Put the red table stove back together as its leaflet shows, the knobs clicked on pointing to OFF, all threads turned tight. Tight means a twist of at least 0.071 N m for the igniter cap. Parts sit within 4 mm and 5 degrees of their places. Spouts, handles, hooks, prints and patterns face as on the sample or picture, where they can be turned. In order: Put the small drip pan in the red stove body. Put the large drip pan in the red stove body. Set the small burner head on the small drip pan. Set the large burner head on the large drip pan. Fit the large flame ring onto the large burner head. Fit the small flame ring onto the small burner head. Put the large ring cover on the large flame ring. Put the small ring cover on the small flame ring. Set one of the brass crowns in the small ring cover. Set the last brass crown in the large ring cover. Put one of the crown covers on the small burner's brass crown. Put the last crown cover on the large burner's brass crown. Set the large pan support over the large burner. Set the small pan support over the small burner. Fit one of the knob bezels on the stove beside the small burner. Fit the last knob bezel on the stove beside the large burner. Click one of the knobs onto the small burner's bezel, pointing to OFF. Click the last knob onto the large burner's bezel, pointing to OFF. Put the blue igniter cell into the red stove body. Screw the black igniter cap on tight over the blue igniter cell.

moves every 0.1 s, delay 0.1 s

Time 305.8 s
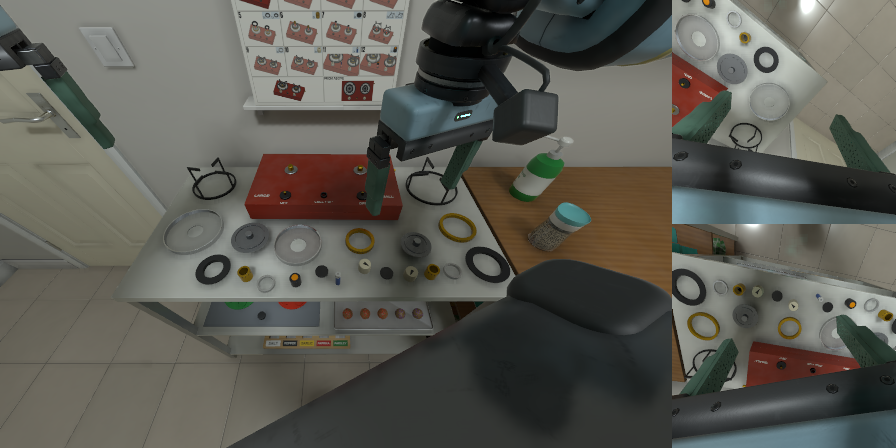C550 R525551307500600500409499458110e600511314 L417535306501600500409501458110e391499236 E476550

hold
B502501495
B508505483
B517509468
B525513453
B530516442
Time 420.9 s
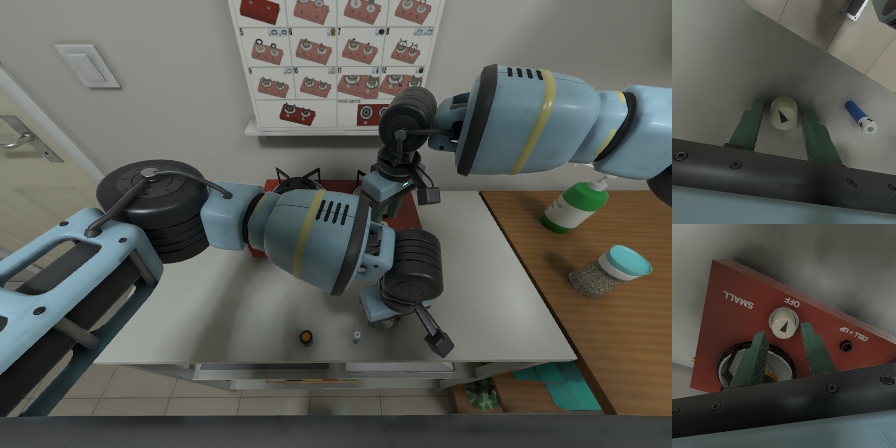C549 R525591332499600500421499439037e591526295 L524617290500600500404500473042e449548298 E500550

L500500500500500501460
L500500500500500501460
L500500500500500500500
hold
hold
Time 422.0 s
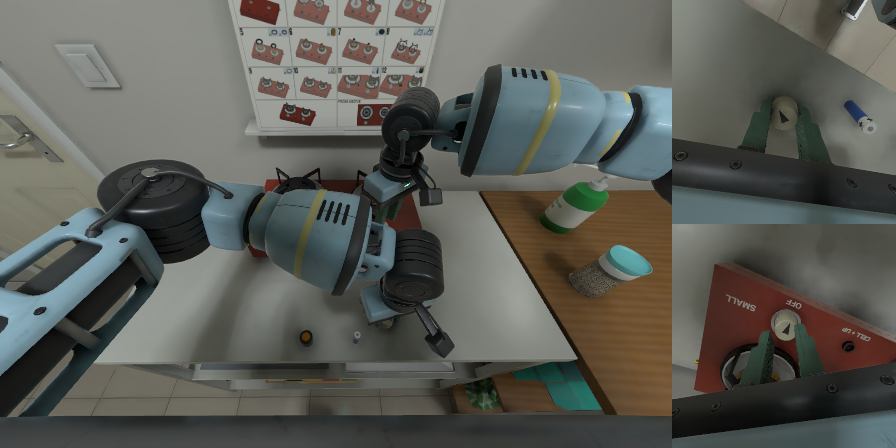C549 R527591332499600500419499441024e593526294 L524617290500600500404500473027e449548297 E500550

R535502490500514500500 L500497500
R542502488500517500500 L498492502
R545503485500518500500e538499477 L493487506500502500500e491488503
R545504482499518500500e538499472 L486485512500505500500
R544505478499519499500 L479483519500509500500
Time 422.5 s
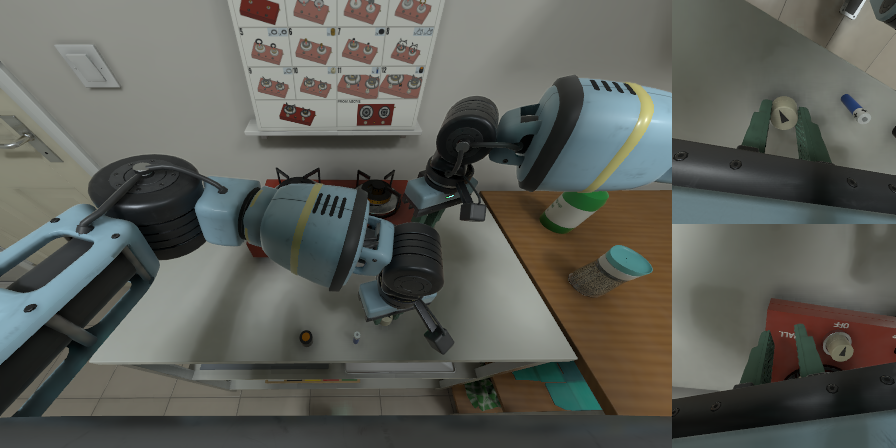C549 R547592326499600501406499465024e611526285 L522614291500600500403500474027e447545298 E500550

R540506474500519499500 L474481524500514500500
R530509468500519500500 L470481527500516501500
R515511462500519500500 L468482529500517501500
R495512463499518500500 L467483528500518500500
R477512469499517500500e495500506 L467484529500518500500
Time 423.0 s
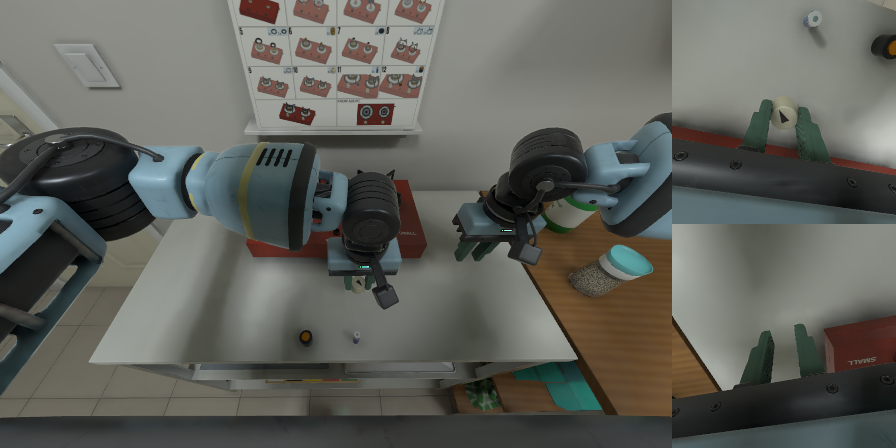C549 R565596310500600501400500501024e628529269 L508604304500600500400500500027e432539299 E500550

R471511478499514500500e487499516 L467485530500517501500
R476509487500511500500e486501516 L466485530500518501500
R486507494500507500500e490501511 L466486531500518500500
R495504497 L467489530500518500500
L468492529501517500500
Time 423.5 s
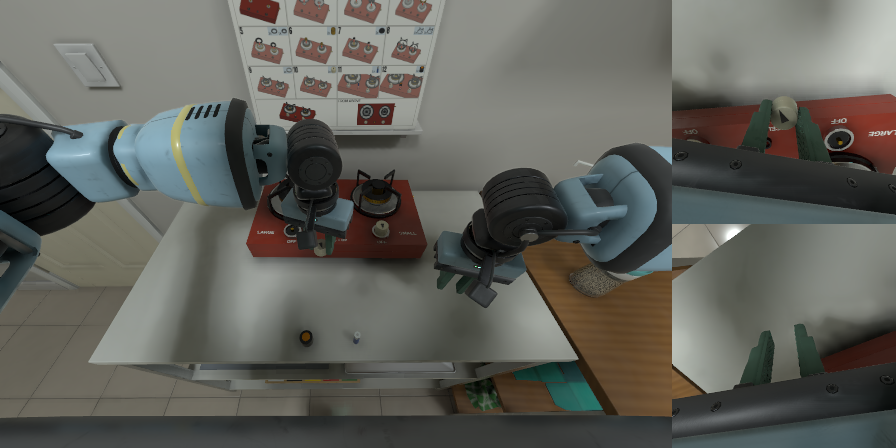C549 R554601299500600500403500525024e624530274 L489595319500600500406500533027e416535296 E500550

L468495528500516501500
L475501523500514501500
R500500501 L484507515500510500500
L492508507501506500500e497500499
L497504503
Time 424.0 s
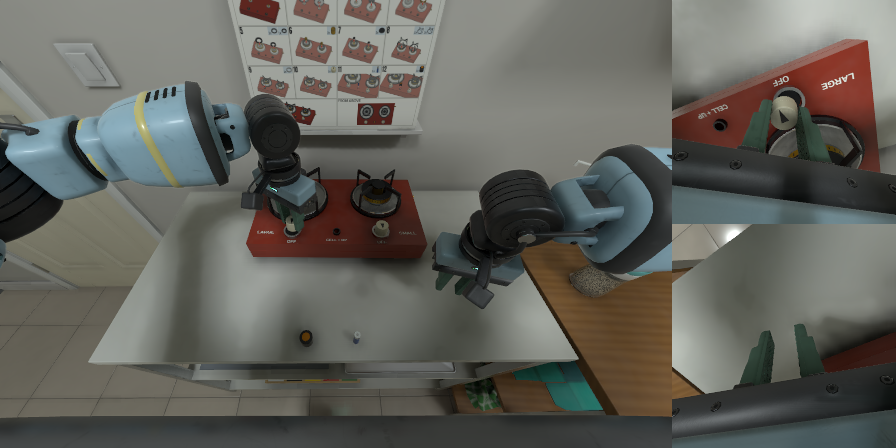C549 R554602299500600500403500525024e624530274 L474594332500600500418500557027e408536293 E500550

L499500501500501500500
hold
hold
L501501499
L501503498
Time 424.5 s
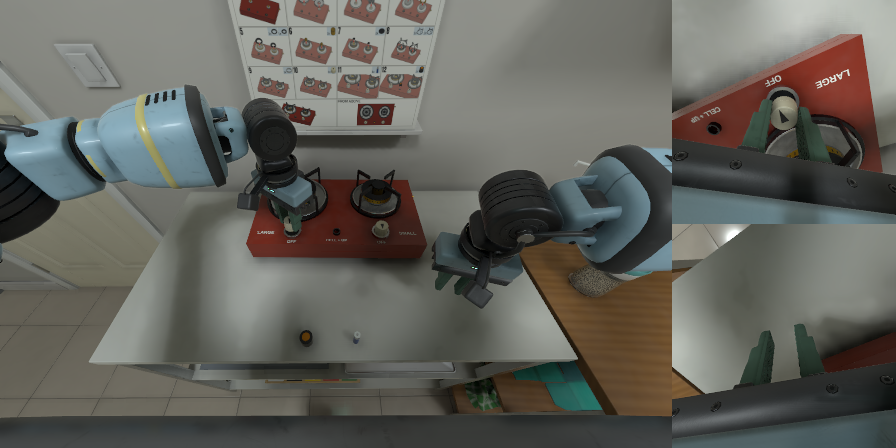C549 R554602299500600500403500525024e623530274 L473595333500600500420500559027e408535293 E500550

L501504499
L500505500
L500505500
R500500500 L500507500
L500506500
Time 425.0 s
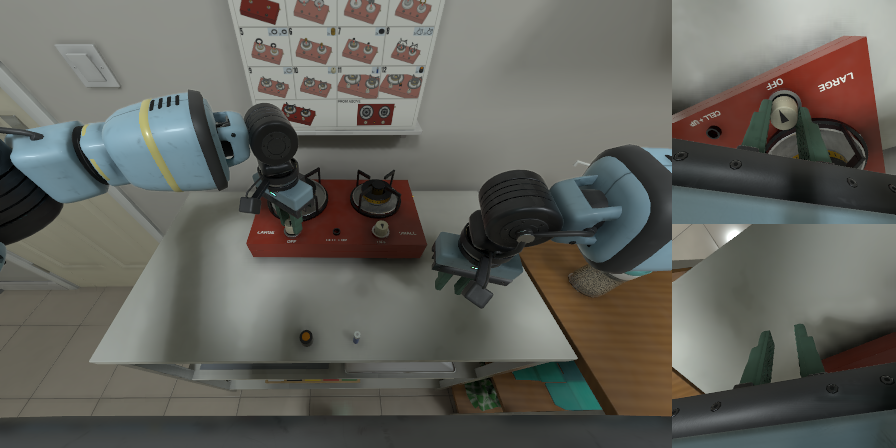C549 R554602299500600500403500525024e623530274 L474597333500600500420500560027e408536293 E500550

L500504500
L500507500
L500509500
L500510501
L500512501
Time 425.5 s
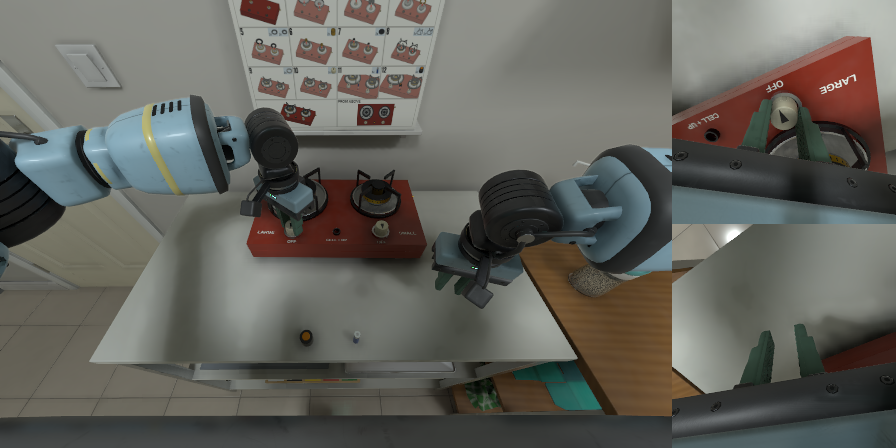C549 R554602299500600500403500525024e624530274 L474598333501600500420501559027e408537294 E500550

L500513501
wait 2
L500510501
L500507501
L500503501
L500499501
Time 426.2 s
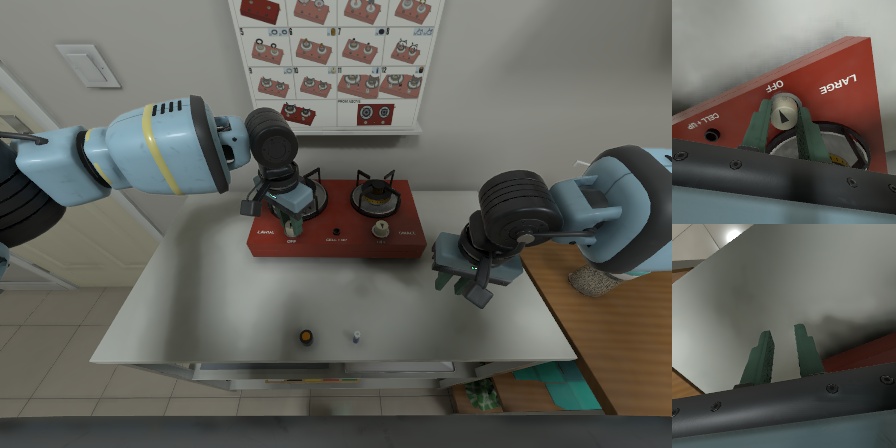C549 R554602299500600500403500525024e624530274 L474598333501600500420501559027e408537294 E500550

L500498501
hold
hold
L500500500500500500500
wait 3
R494500497 L500500500500500500510
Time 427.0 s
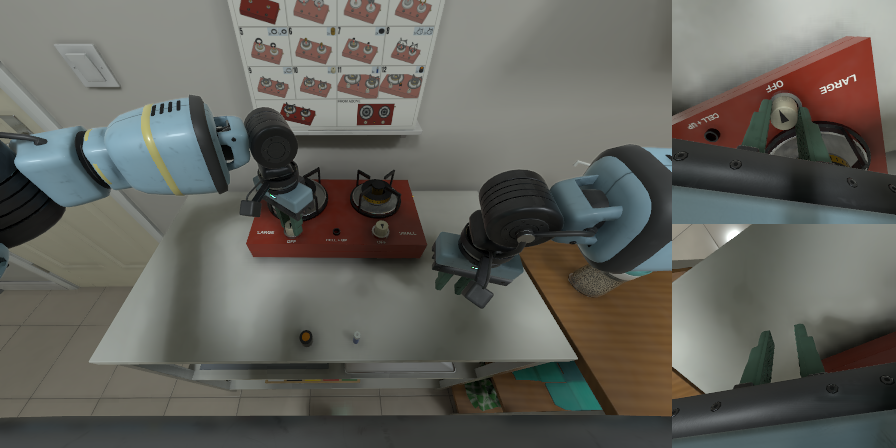C549 R554602299500600500403500525024e623530274 L474598332501600500420501559027e407537293 E500550

R486499494
R478498490
R470498487 L500499500
R462498483e471496525 L500492500
R455498480e462495529 L500485501
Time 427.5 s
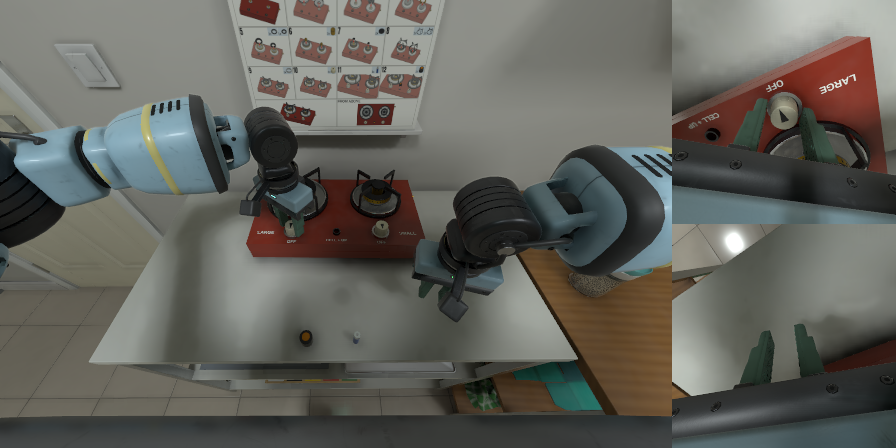C549 R542601294500600500403500525024e617529280 L474597332501600500420501559037e407537293 E500550

R452498478500501501500e456496529 L499483501
R451499477e452497527 L499485500
R453500478e452500523 L500490500
R459503481e456502518
R469506486e464502512
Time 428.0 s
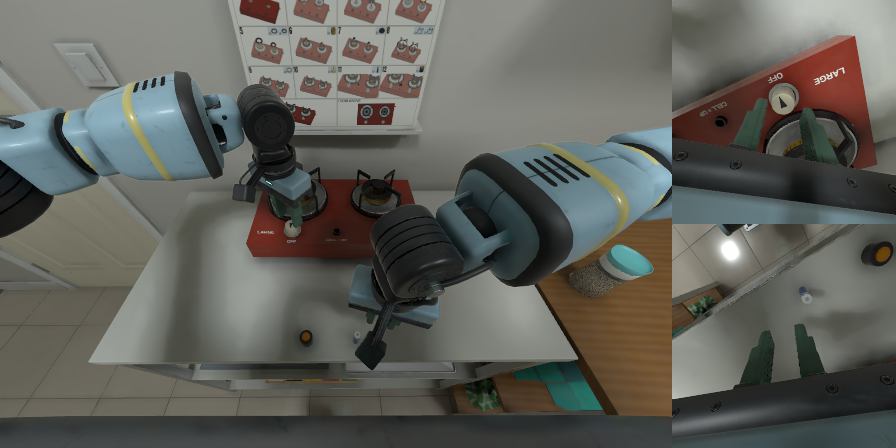C549 R517600282500600500403500526024e593527294 L473590333501600500420501559037e407534293 E500550

R481507492e479504507
R492504496
R498501499
hold
hold
R500506501
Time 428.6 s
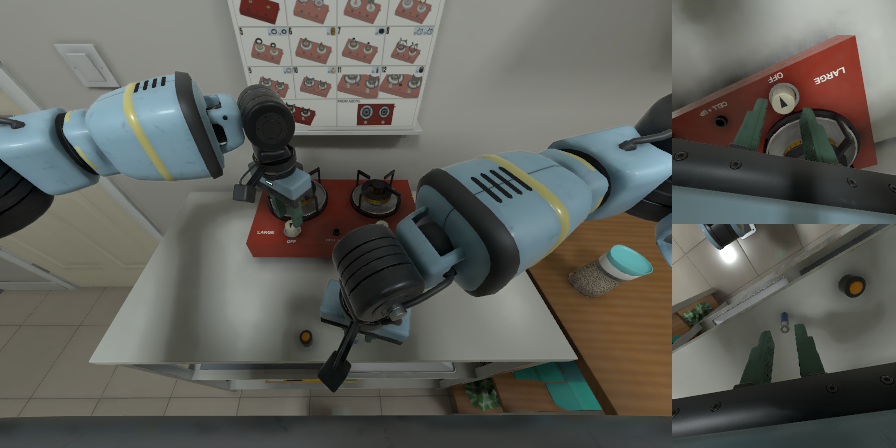C549 R510603279500600500403500526024e581529298 L473590333501600500420501559037e407534293 E500550

R500511501
R500513501
R500512501500499500500
R500510500
R500506500
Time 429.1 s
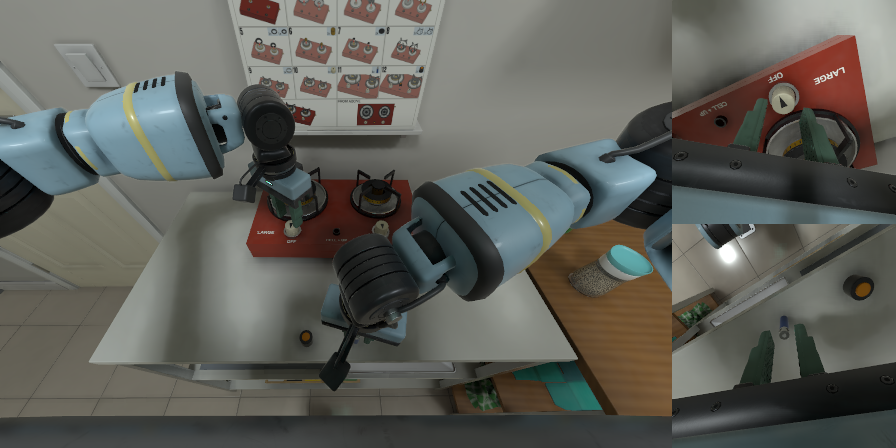C549 R510608280500600500403500525024e581532298 L473590333501600500420501560037e407534293 E500550

R500503500
hold
hold
hold
R500500500500500500476
hold
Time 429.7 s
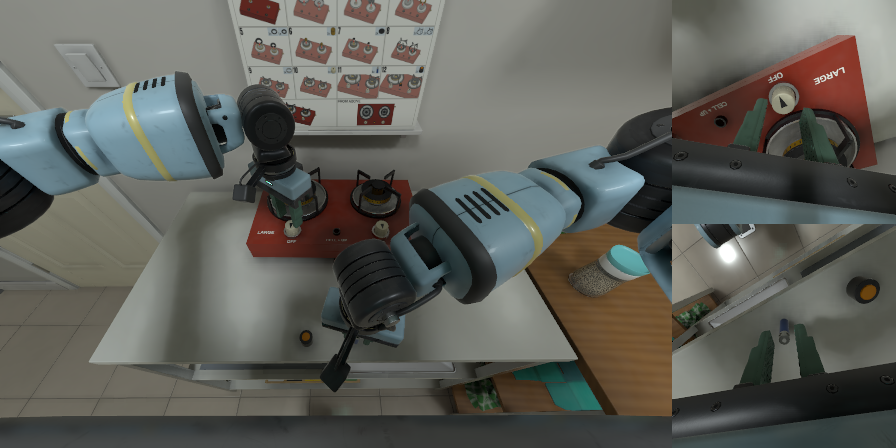C549 R510610280500600500403500525024e581534299 L473590333501600500420501559037e407534293 E500550

hold
hold
hold
hold
L497500498500498500500
L492501496500497500500
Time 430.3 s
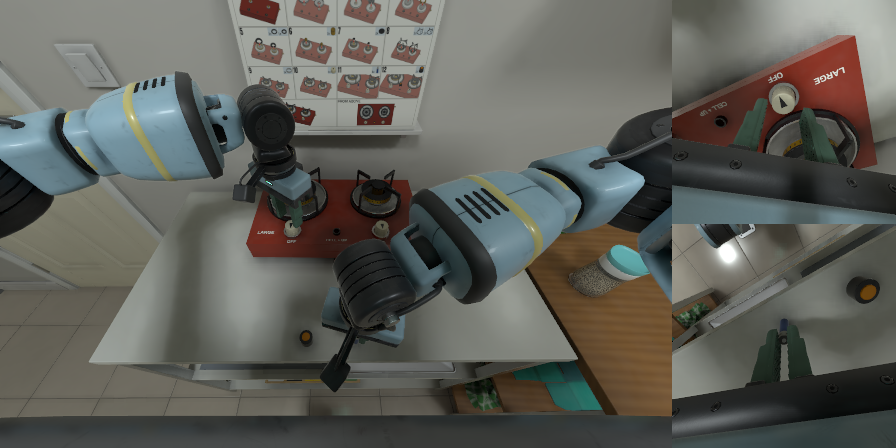C549 R510610280500600500403500525009e581534298 L473590333501600500419501559037e407534293 E500550

L485501493500495500500
L478501489500493500500
R500496501 L472502483500491500500
R499490504 L467503477500489500500
R498485510 L466504470500487500500e463498477
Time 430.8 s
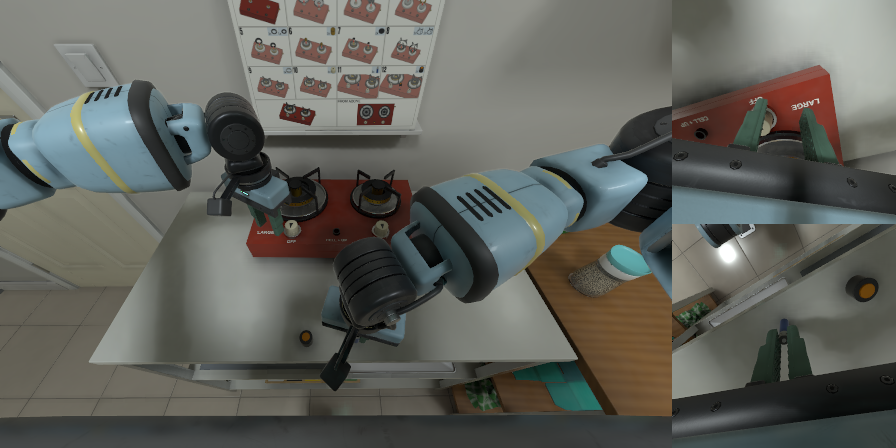C549 R510608280500600500403500525009e581532298 L460591324501600500411500546037e393535286 E500550

R496482520 L469505463500486500500
R495480531 L478506458499485500500
R493478541 L489508453499485500500
R492478546e496488500 L504508454499486500500
R492478549 L517508456499486500500
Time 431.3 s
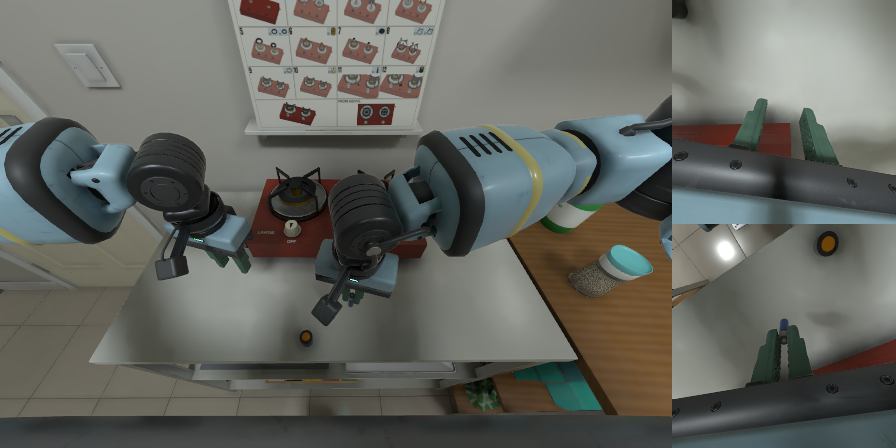C549 R507598296500600500403500525009e582528298 L451595303501600501403501522037e380535276 E500550

R491479550501500500500 L527508460499486500500e514501513
R491481551 L534509464500485500500e527501522
R491485550 L537508470500486500500
R492491547 L536507476499487500500
R493497539 L531506482499489499500
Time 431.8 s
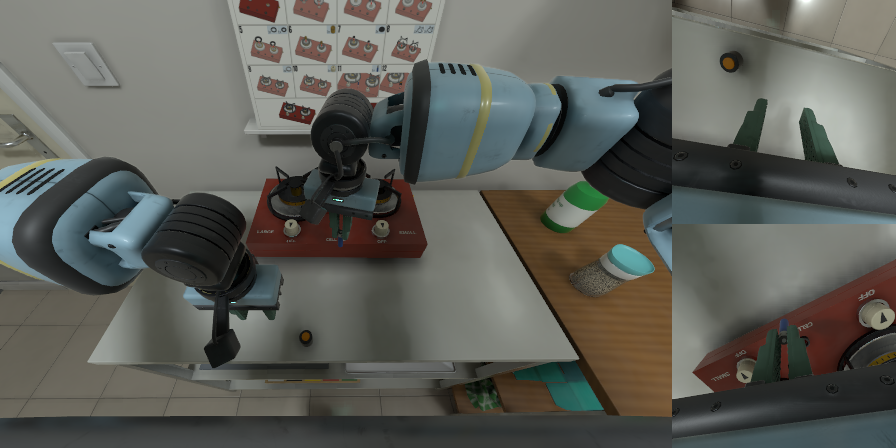C549 R502587323499600499403500525009e575525298 L468599284500600501400500496037e389536283 E500550

R495507525 L522507488499492499500
R497509513501501499500 L513506494500495499500
R499505505 L505503498
L501500500500500500500
hold
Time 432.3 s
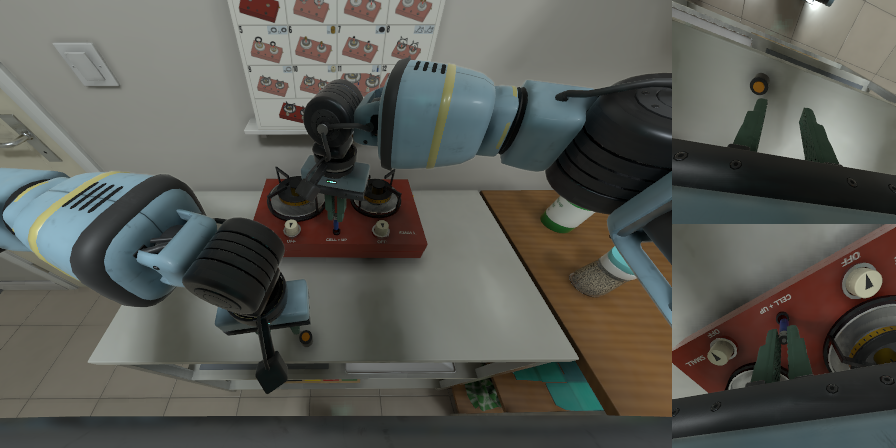C549 R500589333500600500403500526009e568528300 L476601280501600500401501485037e400539290 E500550

L500500500
R501501499
R501503498500499501500
R501504498
R501505499
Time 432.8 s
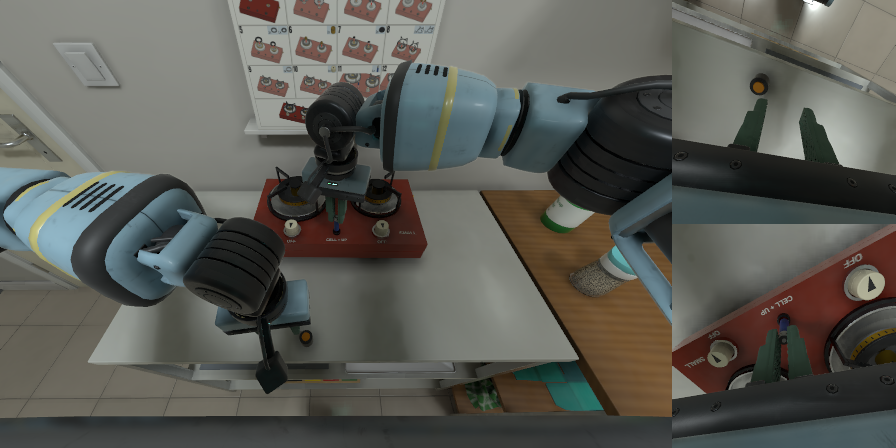C549 R500590332499600500403499525009e569528300 L476601280500600500401500486037e400539290 E500550

R500505500
R500505500
R500505500
R500505500
R500505500
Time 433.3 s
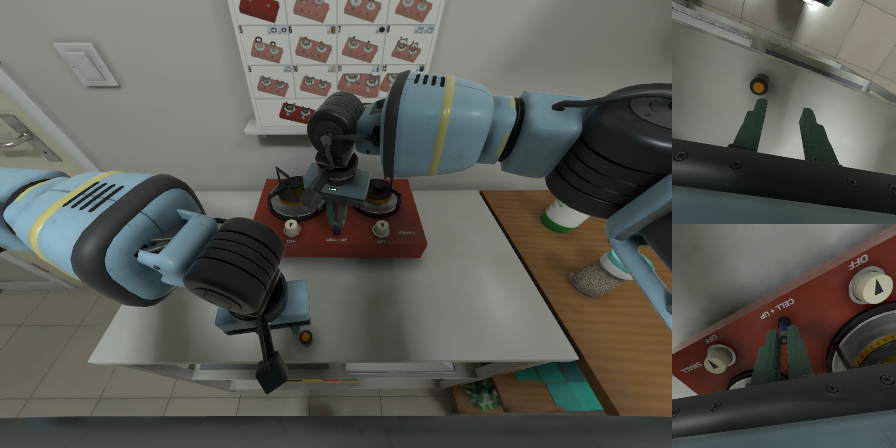C549 R500593332499600500403499525009e569530300 L476601280500600500401500486037e400539290 E500550

R500505500
R500505500
R500505500
R500506500e499499500
R499506500
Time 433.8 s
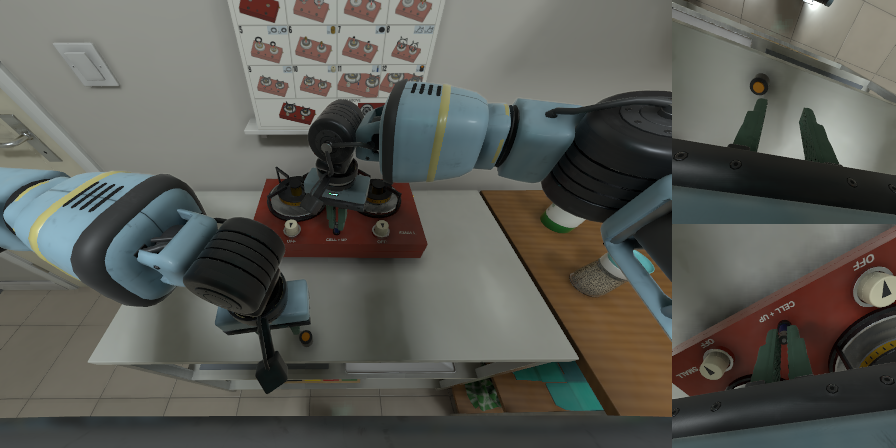C549 R500595332499600500403499525009e569531300 L476601280500600500401500486037e400539290 E500550

R500505500
R500505500
R500505500
R500505500
R500504500
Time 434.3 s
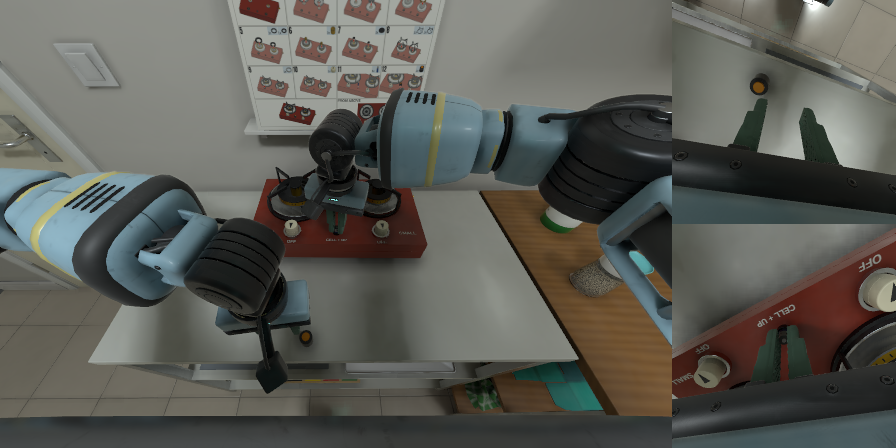C549 R500599332499600500403499525009e569532300 L476602280500600500401500486037e400539290 E500550

hold
hold
R500500500
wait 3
R500500500500500500510 L505501500500496500500
L511503500500492500500
L517506500500489500500
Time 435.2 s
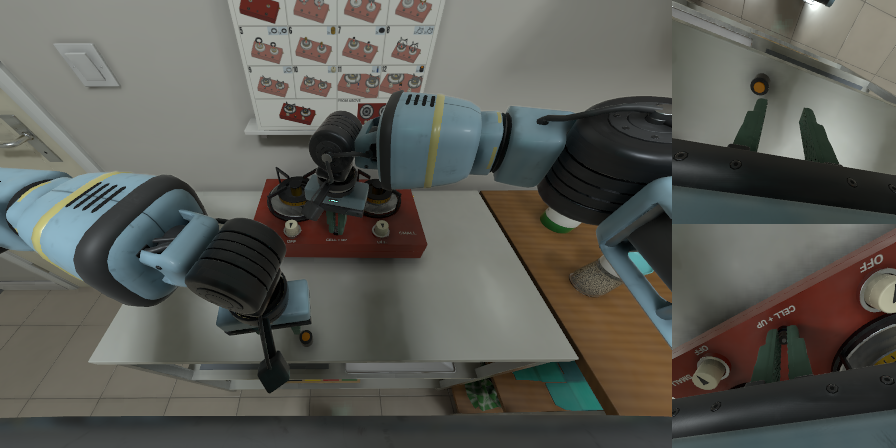C549 R500599332499600500403499525014e569532300 L477602280500600500401501483037e401539291 E500550

R500499500 L519509500500487500500
R500496500 L515512500500487501500
R500491500 L509512500500489500500
R500489500 L504508500500494500500
R500489500 L501503500500498500500
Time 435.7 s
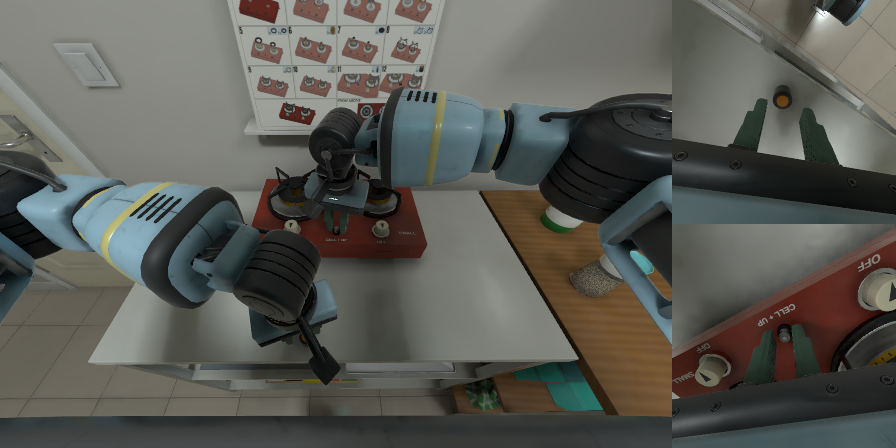C549 R500597332499600500403499525019e569531300 L485607280500600500408500462037e410544294 E500550

R500493500 L500500500
hold
hold
L500507500
L500515500
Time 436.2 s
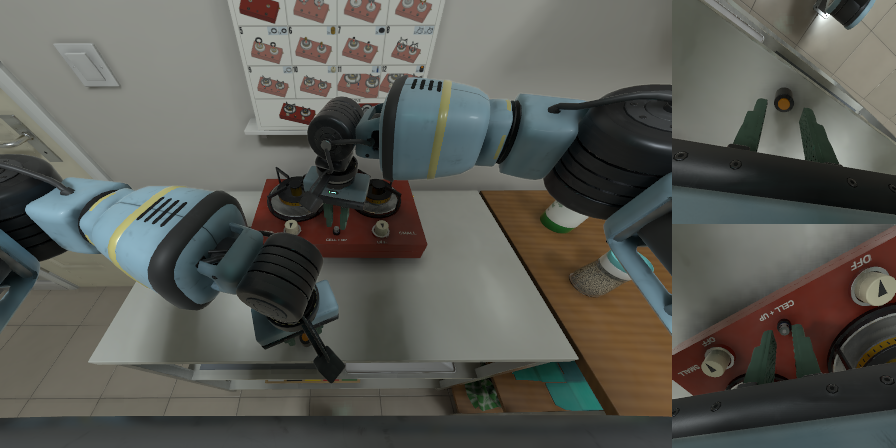C549 R500594332499600500403499525019e569530300 L485608280500600500408500460037e410544294 E500550

L499519500
L499518500e500508499
L500513501e501504500
L501509500
L500505500
